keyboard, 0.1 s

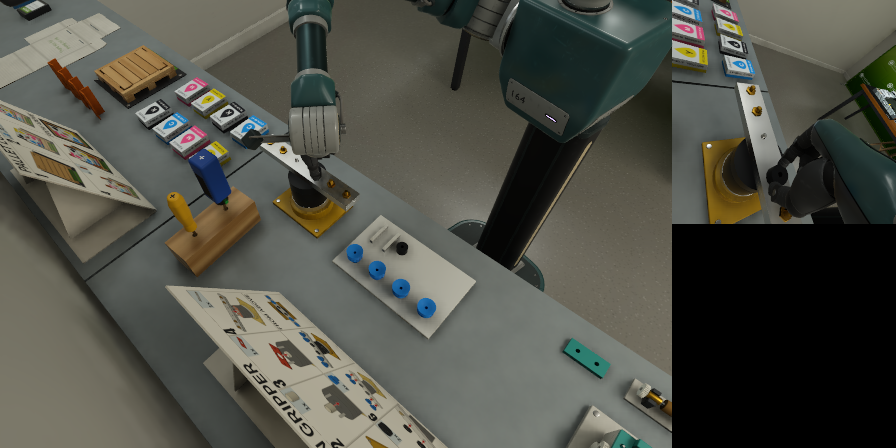R -78 617 564, -1 100 0, -5 0 100, 9, tips 15 29 124, 15 62 126, 7 44 65, -10 41 58, -21 41 52. Base. Camera 765, -5 82 57, 100 6 0

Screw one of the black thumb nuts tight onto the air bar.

> e12 x9 middle 0 1 -1 little 0 1 -1
